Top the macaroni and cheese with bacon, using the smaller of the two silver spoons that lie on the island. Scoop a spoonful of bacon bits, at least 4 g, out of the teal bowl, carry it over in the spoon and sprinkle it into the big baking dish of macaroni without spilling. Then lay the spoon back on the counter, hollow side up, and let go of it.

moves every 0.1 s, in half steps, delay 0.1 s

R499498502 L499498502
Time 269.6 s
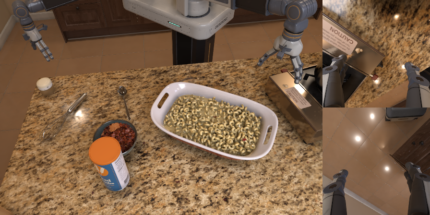C549 R329702535500600501575500434126t500425646i512574647m488574647e351640546 L600666438499600500424500565126t500575645i512426647m488426647e588610459

hold
hold
R502498501
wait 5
L499496502t500499500i500501500m500501500
L489492500500498500500t500491500i500509500m500509500
L473486499500494500500t500488500i500512500m500512500
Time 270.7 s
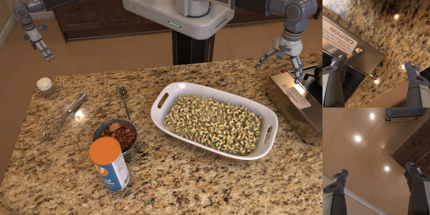C549 R329702535500600501575500434126t500425646i512574647m488574647e351640546 L600666438499600500424500565126t500575645i512426647m488426647e588610459

L451478495501490498500t500489500i500511500m500511500
L432470495501488498500t500491500i500511500m500511500
L415464494503486499500t500493500i500511500m500511500
L405460492503484499500t500494500i500511500m500511500
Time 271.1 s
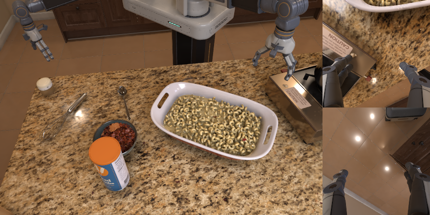C549 R329702535500600501575500434126t500425646i512574647m488574647e351640546 L590662437500600500420500560105t500562646i512439647m488439647e579607459

L399458492503482499500t500494500i500511500m500511500
L399458492503480499500t500494500i500511498m500511498
L399462492502480501500t500493500i500511494m500511494
L397466491502482501500t500492499i500512488m500512488
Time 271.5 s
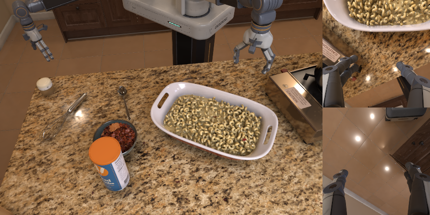C549 R329702535500600501575500434126t500425646i512574647m488574647e351640546 L566653435502600503412500548082t500554646i512455646m488455646e557599456

L395474491502482501500t500491498i500512486m500512486
L393482490503480499500t500491495i500511489m500511489
L393490492503480499500t500491492i500511494m500511494
L393496492502480501500t500490488i500510498m500510498
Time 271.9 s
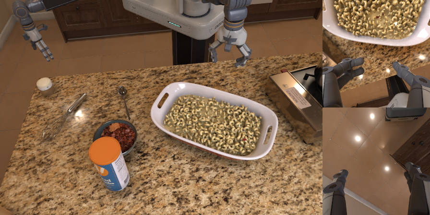C549 R329702535500600501575500434126t500425646i512574647m488574647e351640546 L546648433502600504407501536059t500544644i512468633m488468633e543596453

L393498492504480501500t500489488i500506500m500506500
L393498492504480501500t500490492i500505500m500505500
L391498491502480501500t500492496i500504500m500504500
L391500491502480501500t500494499
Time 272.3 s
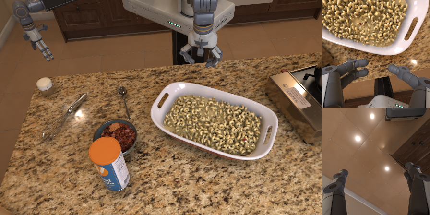C549 R329702535500600501575500434126t500425646i512574647m488574647e351640546 L520648431502600508402500520035t500530630i512478631m488478631e519596449

L393504490502482501500t500495500
L397510491502482501500t500495500i500500499m500500499
L403522493504482501500t500495499i500502499m500502499
L407538493504482501500t500497500i500501500m500501500
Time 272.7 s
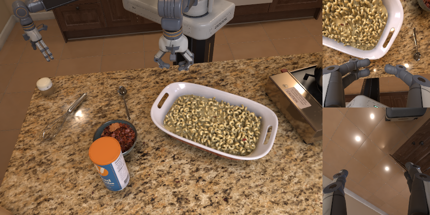C549 R329702535500600501575500434126t500425646i512574647m488574647e351640546 L497650429501600510400501507027t500524630i512480630m488480630e500598445

L409550494501482503500t500498498i500503499m500503499
L413558495501484503500t500494497i500506498m500506498
L415562494502484501500t500499499i500501500m500501500
L415564494502484501500t500500501i500498501m500498501
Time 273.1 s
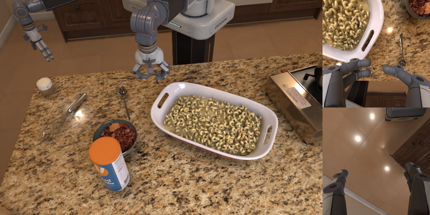C549 R329702535500600501575500434126t500425646i512574647m488574647e351640546 L480660427500599512400500495021t500521628i512483629m488483629e489605442

L417564494501484503500
L419562495501486503500
L425558495502488501500
L436550497502488501500
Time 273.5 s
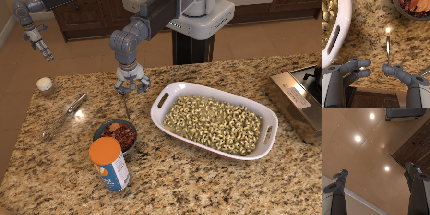C549 R329702535500600501575500434126t500425646i512574647m488574647e351640546 L460676425498599514401500483022t500520629i512481630m488481630e470620438

L455534497499490502500
L471520498499494502500
L487508500
hold
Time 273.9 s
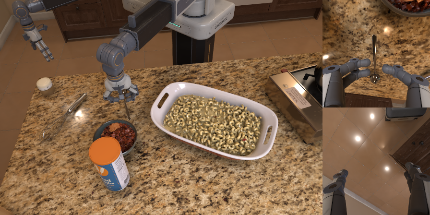C549 R329702535500600501575500434126t500425646i512574647m488574647e351640546 L451683424497599514403500477022t500520629i512481630m488481630e465624437

hold
hold
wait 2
L503494503
hold
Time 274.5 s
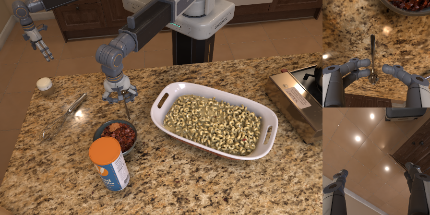C549 R329702535500600501575500434126t500425646i512574647m488574647e351640546 L450683424497599514403500477022t500520629i512481630m488481630e465625437

hold
hold
L507508498500498500500
L512520496500496500500
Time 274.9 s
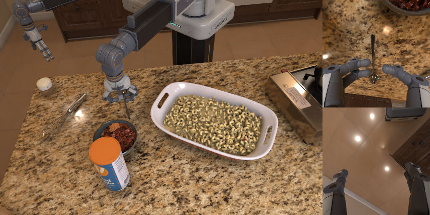C549 R329702535500600501575500434126t500425646i512574647m488574647e351640546 L451684424497599514403500477022t500520629i512481630m488481630e465625437

L515532493500494500500
L516540491500494500500
L513540492500494500500
L508534496
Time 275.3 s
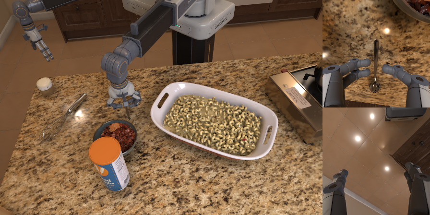C549 R329702535500600501575500434126t500425646i512574647m488574647e351640546 L453691422496599515404500473022t500520629i512481630m488481630e467630436

L504524501
L503516503
L502510501
L502506501
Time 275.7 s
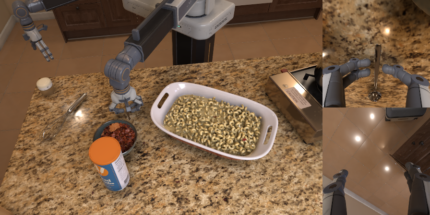C549 R329702535500600501575500434126t500425646i512574647m488574647e351640546 L454697422496599515404500472022t500520629i512481630m488481630e468636435

hold
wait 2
L501500503
L501502503
L500502500
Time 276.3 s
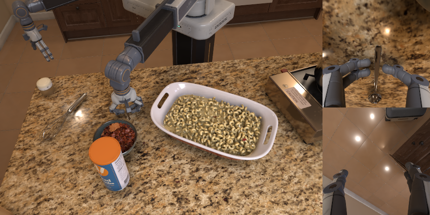C549 R329702535500600501575500434126t500425646i512574647m488574647e351640546 L454698422496599515404500472022t500520629i512481630m488481630e468637435

hold
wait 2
L501502503i500500501
L501506503
hold
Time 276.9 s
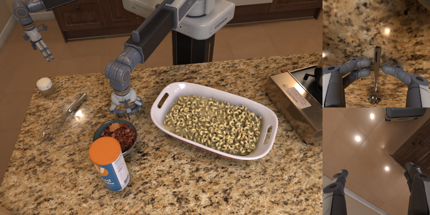C549 R329702535500600501575500434126t500425646i512574647m488574647e351640546 L454698422496599514404500472022t500520629i512481630m488481630e468637435

Li500499502
Li500499503
Lt500500501
Lt500496500i500502502m500504500
L499500502t500495500i500503501m500505500
L497496501i500504501
Lt500496500i500504501m500505500
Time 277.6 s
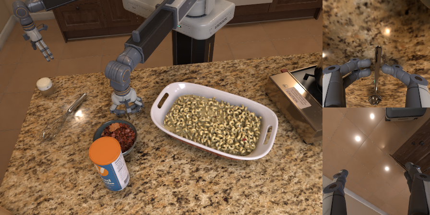C549 R329702535500600501575500434126t500425646i512574647m488574647e351640546 L454698422496599514404500472018t500518629i512482629m488483630e468637435

L500496500i500504501m500505500
Lt500497500i500504500m500505500
Lt500497500i500504500m500505500
Lt500497500i500505500m500505500
